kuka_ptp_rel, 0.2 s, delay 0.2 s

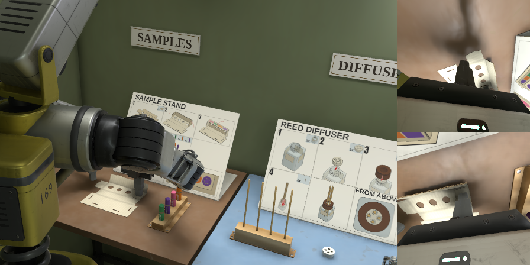R joints 50 15 -59 66 48 -88 58, 504 -104 16, 0 0 -100, -29 -96 0, 0. L joints 85 6 -126 52 -60 59 -106, 527 62 44, -8 -12 -99, 61 -79 4, 0. Torso joints 474. Base. Camera -652 -402 782, 91 8 -41, 11 -99 5

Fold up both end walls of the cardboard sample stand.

L: PTP_REL {A1 -1.09, A2 -1.05, A3 0.91, A4 -2.68, A5 -2.85, A6 0.94, A7 -15.61}
